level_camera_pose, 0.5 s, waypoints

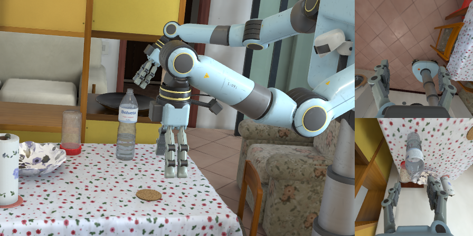R -94 529 2155, -51 85 -15, 27 -1 -96, 63. L 26 460 1161, 0 100 0, -27 0 96, 104. Camera 838, 3 29 96, 99 -10 0
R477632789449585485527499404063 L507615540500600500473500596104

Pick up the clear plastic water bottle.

R472639787450585485527500404023
